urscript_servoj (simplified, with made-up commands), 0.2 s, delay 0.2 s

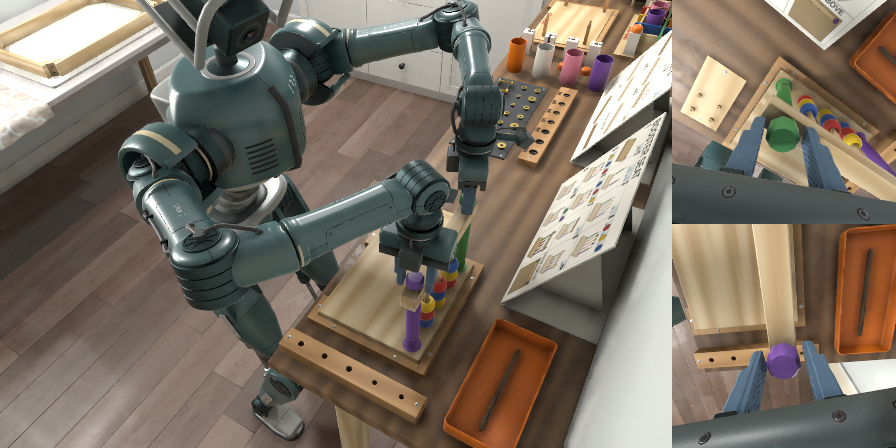R joints 107 31 -99 93 -75 89 143, 476 -119 230, -1 0 -100, 99 14 -1, 38. L joints 104 28 -95 92 -77 92 -94, 475 100 232, 0 0 -100, 38 -93 0, 39. Torso joints 403. Base. Camera 707 -629 943, -42 56 -72, 84 54 -7
right: servoj([1.8707, 0.5399, -1.7281, 1.6245, -1.3062, 1.5613, 2.4930])
right: rq_move(167)
left: servoj([1.8210, 0.4938, -1.6525, 1.6074, -1.3478, 1.6054, -1.6440])
left: rq_move(166)
set_torso([0.403])
set_base([0.000, 0.000, 0.0000])

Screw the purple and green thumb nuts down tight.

right: servoj([1.8324, 0.5463, -1.6722, 1.6253, -1.3361, 1.5971, 1.5776])
right: rq_move(169)
left: servoj([1.8706, 0.4886, -1.7190, 1.6045, -1.3025, 1.5656, -0.7358])
set_torso([0.402])
set_base([0.000, 0.000, 0.0001])
